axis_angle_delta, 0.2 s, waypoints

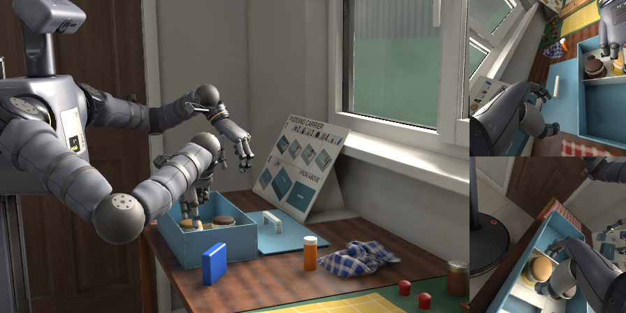R 406 -7 83, 1 -1 -100, -37 93 -1, 64, tips 15 7 124, 24 86 126, 6 86 126, -10 40 62, -22 40 56. L 500 220 168, 0 0 -100, -82 57 0, 53, tips 15 -13 124, 24 -80 125, 6 -81 126, -10 -40 66, -21 -39 60. Base. Camera 614 -1390 508, -7 98 -19, 100 6 -3

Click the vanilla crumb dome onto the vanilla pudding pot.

right position: 0.6 -1.8 1.6; rotation: 0.05 0.99 0.13 0.3; thumb: 0.0 0.0 0.0; index: 0.0 0.0 0.0; middle: 0.0 0.0 0.0; ring: 0.0 0.0 0.2; little: 0.1 -0.1 0.2
left position: 0.0 0.0 0.0; gripper: 5.3; thumb: 0.0 0.0 0.0; index: 0.0 0.0 0.0; middle: 0.0 0.0 0.0; ring: 0.0 0.0 0.0; little: 0.0 0.0 0.0
